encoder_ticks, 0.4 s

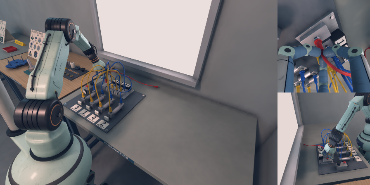R joints -33 44 81 -31 56 112, 531 243 96, 19 -33 -93, 46 -80 38, 5, tips 0 -15 131, 8 3 132, -8 4 132. Torso joints 304. Base. Camera -125 -522 693, 65 46 -60, 57 -82 -1
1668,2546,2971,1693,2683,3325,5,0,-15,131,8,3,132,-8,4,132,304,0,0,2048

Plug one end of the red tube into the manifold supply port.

1669,2564,2969,1687,2672,3333,2,0,-8,132,8,4,133,-7,4,132,303,0,0,2048
